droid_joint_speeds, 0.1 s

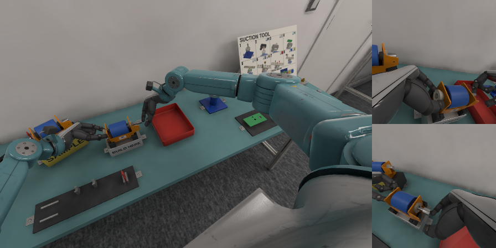R joints 69 40 -75 77 83 -49 50, 573 -151 112, -24 59 -78, 95 -3 -31, 15, tips 15 26 124, 15 69 125, 6 43 73. L joints 50 12 -41 55 81 -45 24, 606 5 105, -19 -85 -49, -98 10 19, 13, tips 16 -27 124, 15 -66 125, 6 -45 62. Torso joints 379. Base. Head -33 48. Camera 112 -43 584, 57 -36 -74, -54 -84 0

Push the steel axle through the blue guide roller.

[0.01, -0.10, -0.01, -0.04, -0.07, 0.00, 0.08, 0.85, 0.000, 0.000, 0.000, -0.001, -0.014, 0.002, 0.000, 0.000, 0.000, 0.00, 0.00, 0.00, 0.00, 0.00, 0.00, 0.00, 1.00, 0.000, 0.000, 0.000, 0.000, 0.000, 0.000, 0.000, 0.000, 0.000, 0.000, 0.000, 0.000, 0.00, 0.00, 0.00]
